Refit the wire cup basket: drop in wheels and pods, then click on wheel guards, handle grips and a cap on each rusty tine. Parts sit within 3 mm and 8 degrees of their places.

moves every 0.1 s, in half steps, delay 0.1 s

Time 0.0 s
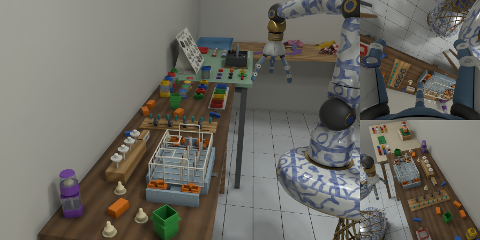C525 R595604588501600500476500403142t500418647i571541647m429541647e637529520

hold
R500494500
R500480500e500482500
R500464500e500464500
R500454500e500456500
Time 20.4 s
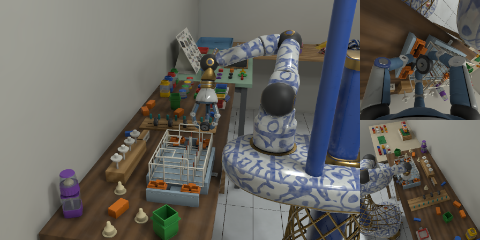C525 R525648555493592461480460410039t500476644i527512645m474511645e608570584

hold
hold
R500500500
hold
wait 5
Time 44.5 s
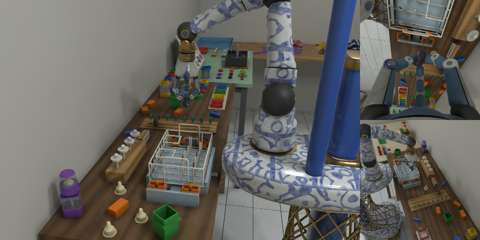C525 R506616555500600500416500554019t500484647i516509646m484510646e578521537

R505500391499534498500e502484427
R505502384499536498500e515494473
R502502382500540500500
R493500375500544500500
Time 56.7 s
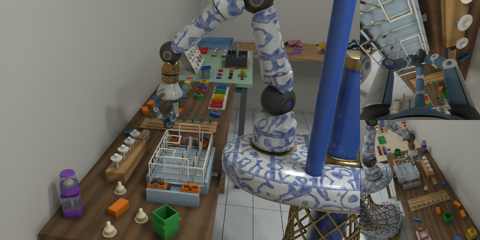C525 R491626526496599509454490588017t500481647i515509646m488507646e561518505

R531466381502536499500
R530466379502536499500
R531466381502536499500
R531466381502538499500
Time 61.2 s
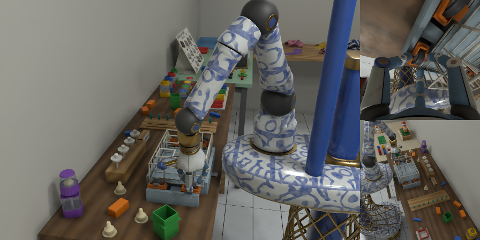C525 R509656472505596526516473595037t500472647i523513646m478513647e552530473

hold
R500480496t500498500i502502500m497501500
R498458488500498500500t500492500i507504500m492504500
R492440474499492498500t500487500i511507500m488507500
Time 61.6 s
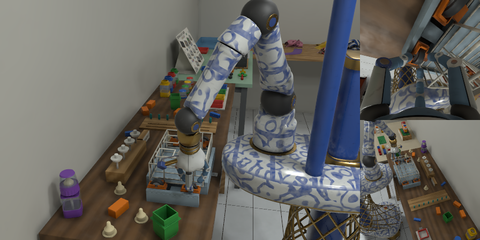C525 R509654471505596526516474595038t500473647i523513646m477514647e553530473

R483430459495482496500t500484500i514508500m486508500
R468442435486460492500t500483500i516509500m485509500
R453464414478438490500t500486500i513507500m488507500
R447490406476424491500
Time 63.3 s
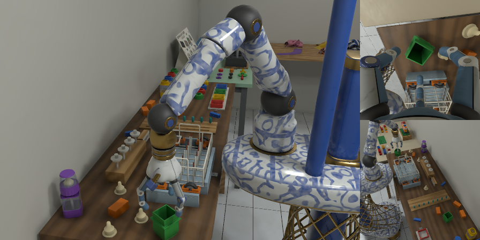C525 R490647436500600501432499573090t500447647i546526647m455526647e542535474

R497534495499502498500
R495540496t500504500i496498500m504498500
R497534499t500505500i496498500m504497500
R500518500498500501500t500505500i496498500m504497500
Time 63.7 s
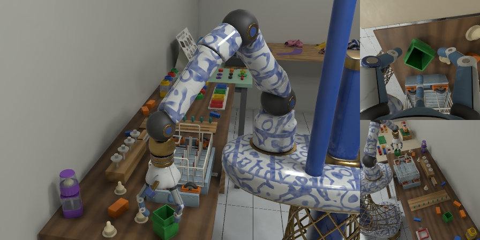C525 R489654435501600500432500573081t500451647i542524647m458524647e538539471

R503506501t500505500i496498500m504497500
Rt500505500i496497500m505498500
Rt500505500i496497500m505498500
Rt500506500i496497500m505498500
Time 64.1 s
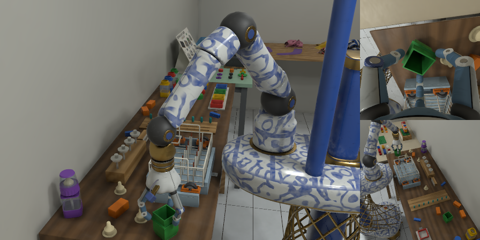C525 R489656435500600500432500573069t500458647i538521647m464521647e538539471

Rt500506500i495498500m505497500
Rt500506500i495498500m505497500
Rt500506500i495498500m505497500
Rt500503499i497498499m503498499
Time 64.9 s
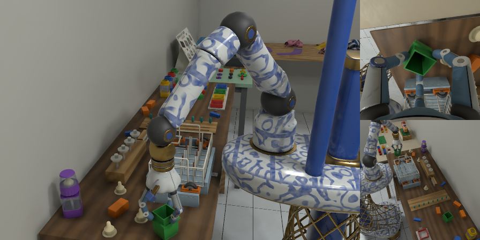C525 R489656435500600500432500573056t500468645i534518647m467517647e538539471

hold
R500478500t500506498
R499452503
R499424507500498500500
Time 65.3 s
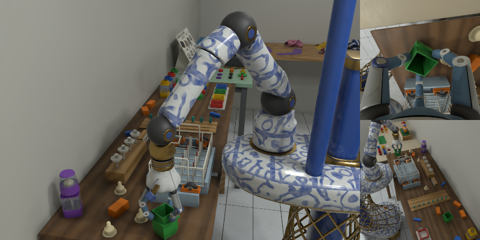C525 R489654435500600500432501573054t500471645i534517646m467516647e539538472

R500406516500496500500
R498398540500490500500t500506498i485494496m515494495
R497402568500482500500
R494422595502474499500
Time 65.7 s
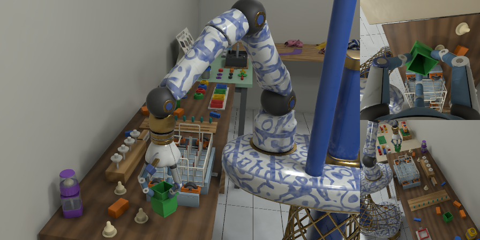C525 R489635439500600499429500571048t500473644i532516646m470514646e546530480

R494444614502470499500
R493456621502468499500
R494460623502466499500
R492462624502466499500
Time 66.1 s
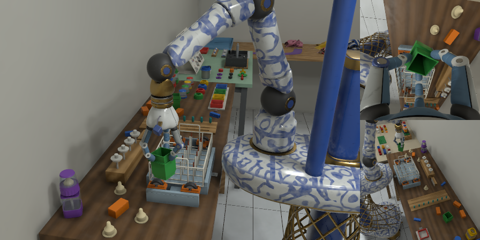C525 R488620466500600499414500552048t500473644i532515646m470514646e556521497

R493464626502468499500
R493472626502468499500
R494488623503468501500
R493526596503474501500
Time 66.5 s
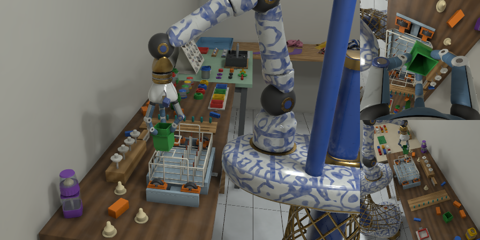C525 R487614489501600499405501532048t500473644i532515646m470514646e560519504

R495560565502482499500
R497564531
R500550512
R501526502
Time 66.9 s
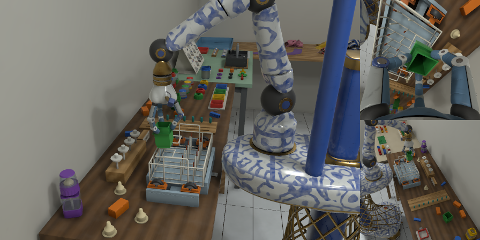C525 R486624504501600500402501519048t500473644i532515646m470514646e555520506

R500508500
hold
hold
hold
R508508498501500511500
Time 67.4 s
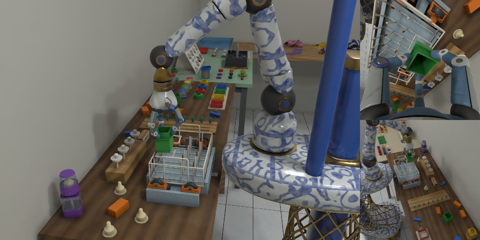C525 R487626504501600500402501519048t500473644i532515646m470514646e555520506

R516518496503500517500
R514522497502500512500
R505526497501500506500
R500530500
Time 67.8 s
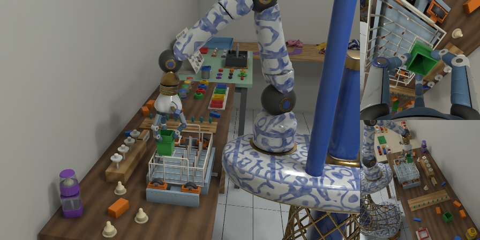C525 R489630504492600501402492519048t500473644i532515646m470514646e559519506

R501530502
R500534500
R500538500m515495496
R500534500
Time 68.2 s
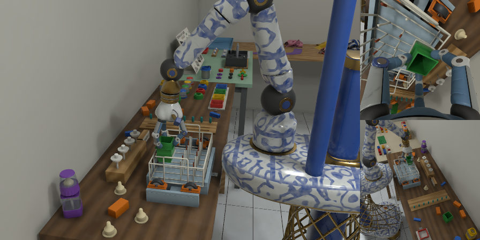C525 R488637504492600502402491519048t500473644i532516646m470514646e555520505

R503526501i485494496
hold
R500502500i485493496
R500500500
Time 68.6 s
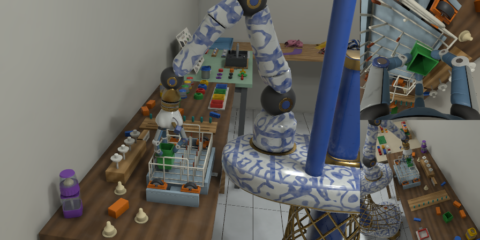C525 R489643504492600502402492519048t500473644i532516646m470514646e551522504

hold
Rt500504499i489495497m512496497
Rt500502499i496498499m504499499
Rt500499500i500501500m499500500
Rt500499500i501501500m499501500
Rt500498500i501501500m499501500
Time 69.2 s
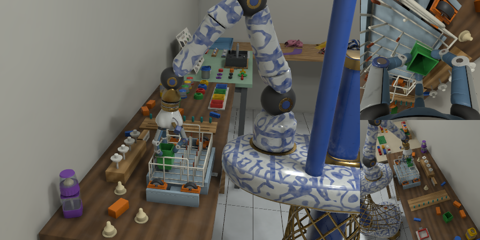C525 R489643504492600502402491519052t500471645i534517646m468515646e551522504

Rt500498500i502501500m498501500
Rt500492501i504503500m495503500
Rt500488501i507506500m494506500
Rt500489501i504505500
Rt500493501i501502500
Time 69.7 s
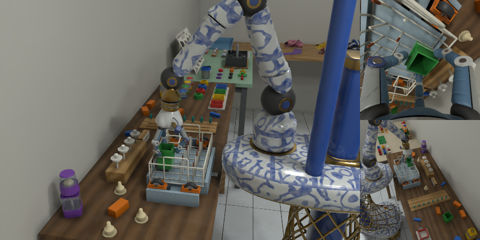C525 R489643504492600502402491519066t500462646i538521646m463519646e551522504

Rm499502500
Ri499500500
Rt500499500
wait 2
R500486500t500494500i504503500m495503500
R500470500t500491500i508505500m492505500
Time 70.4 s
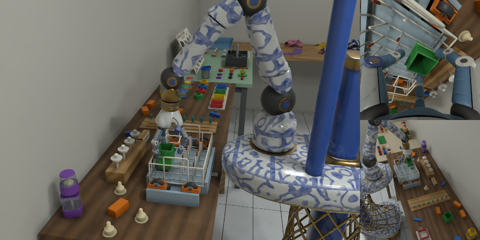C525 R489643504492600502402491519072t500456646i538522646m462522646e551522504

R500458500
R500452500
R500458500
R500470500
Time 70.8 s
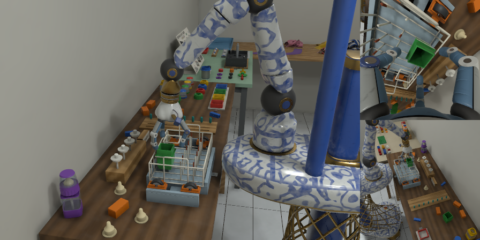C525 R489634504491600502402491519089t500448646i546526646m455526646e557520505

R500484500
R500494500
hold
hold
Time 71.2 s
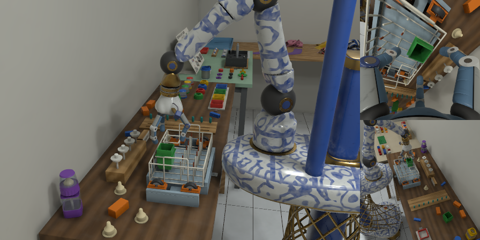C525 R488630504492600502402491519090t500448646i546527646m454526646e559519506

hold
B500496500
B500489500
B500481500
B501474500
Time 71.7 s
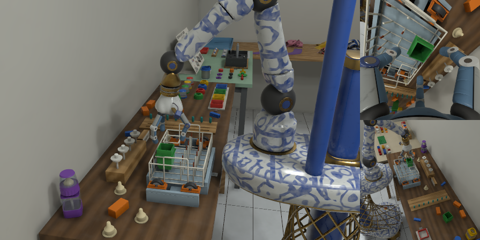C525 R489630505492600502402491519090t500448646i546527646m454526646e560519508

B501467500
B501461500
B501455500
B501451500
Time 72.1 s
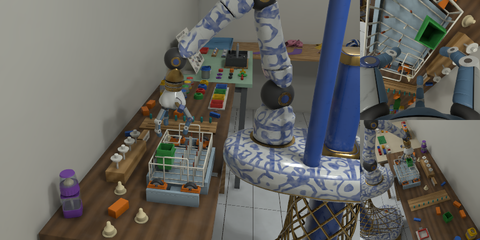C525 R492630519492600502402491519090t500448646i546527646m454526646e562519521

B501447499
B501443499
B501440500
B501439500
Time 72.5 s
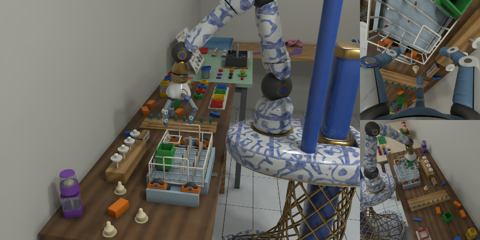C525 R497630545492600502402491519090t500448646i546527646m454526646e569519550

B501440500
B501442500
B502444500
B502447500
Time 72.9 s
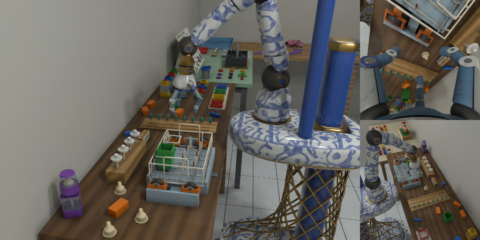C525 R502630567492600502402491519090t500448646i546527646m454526646e573519569

B501450500
B500455499
B501461499
B501467500
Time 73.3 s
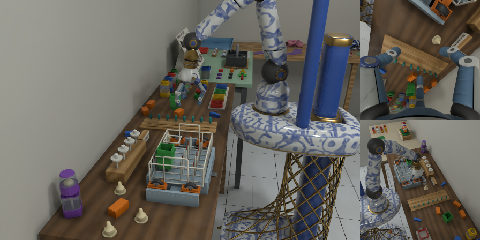C525 R507630589492600502402491519090t500448646i546527646m454526646e577519591

B501474500
B500481500
B500489500
hold
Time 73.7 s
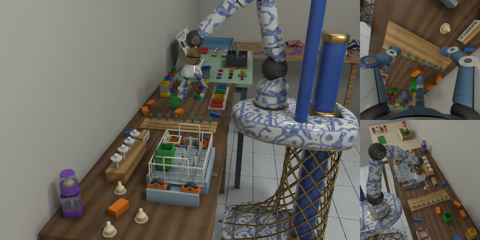C525 R509630601492600502402491519090t500448646i546527646m454526646e580519603

hold
R494492517500498500500
R489488545499496498500
R481498575501494497500
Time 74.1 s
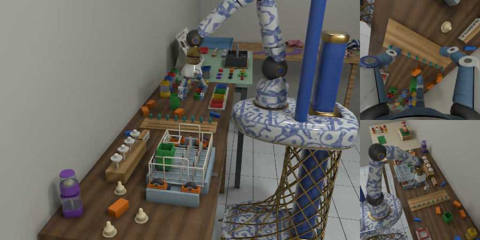C525 R509629604492600501402492518090t500448646i546527646m454526646e580519604

R472512596501492497500
R468522613500490496500
R466526625500490496500
R465528628501490497500
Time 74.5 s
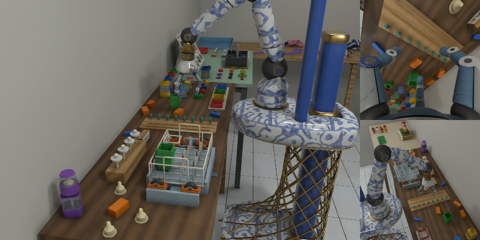C525 R503632626495600500401495512090t500448646i546527646m454526646e569523610

R465528628501490497500
R467528627502488496500
R467530624502488496500
R470532616501490497500
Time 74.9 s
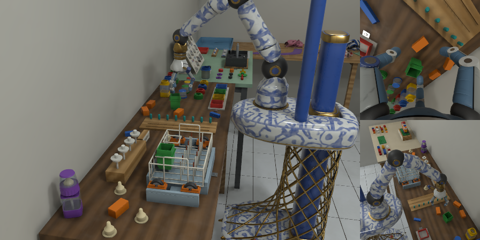C525 R496638654499600500400499503090t500448646i546527646m454526646e554532622

R473532598500492500500
R482534565
R490534531503498501500
R494522510
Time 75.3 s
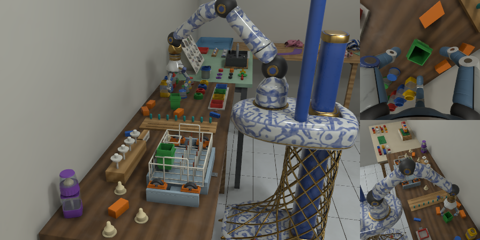C525 R492645672500600499400500498090t500448646i546527646m454526646e548540631

hold
hold
hold
hold
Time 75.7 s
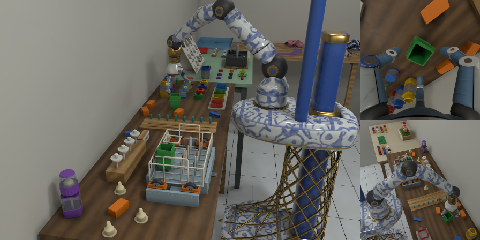C525 R491647673500600500400500498090t500448646i546527646m454526646e547541632

R500500500
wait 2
R500516500t500505500i495497500m505497500
R501532497
R501538497t500505500
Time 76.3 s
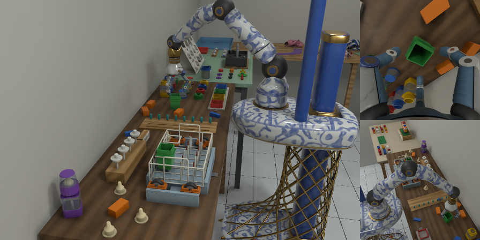C525 R491650673500600500400500498085t500450646i544525646m456525646e546543632

R501534497t500505500i496497500m504497500
R500518500t500505500i496497500m504498500
Rt500505500i496498500m504498500
R500500500t500505500i496498500m504498500
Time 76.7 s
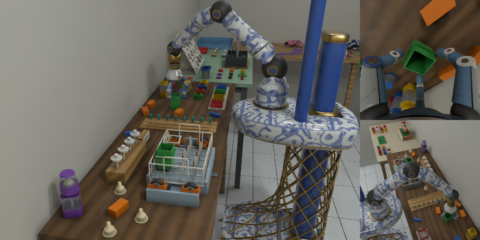C525 R491656673500600500400500498073t500456646i539522646m461522646e544545633

Rt500505500i496498500m504498500
Rt500505500i496498500m504498500
Rt500505500i496498500m504498500
Rt500505500i496498500m504498500
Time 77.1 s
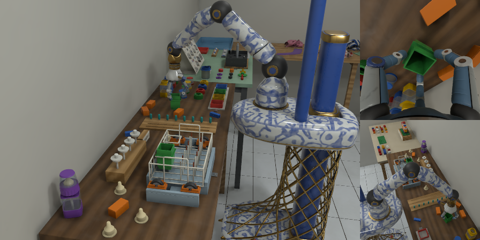C525 R491656673500600500400500498063t500462646i535520646m466520646e544545633

Rt500505500i496498500m504497500
R500500500499500498500t500501500i499500500m501499500
Rt500503499i494497499m506497499
Rt500506498i491495497m510495497
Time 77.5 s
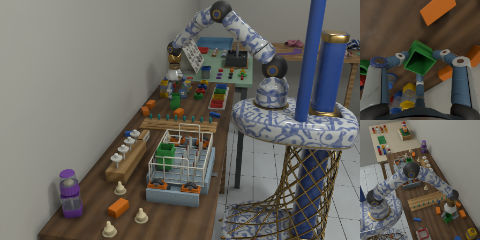C525 R491655673500600500400500498058t500466647i533519647m467519647e544545633

Rt500507498i490494497m511495497
Rt500508498i488493497m513494497
Rt500509498i488494497m512494497
R500496500t500509497i486493496m513493496
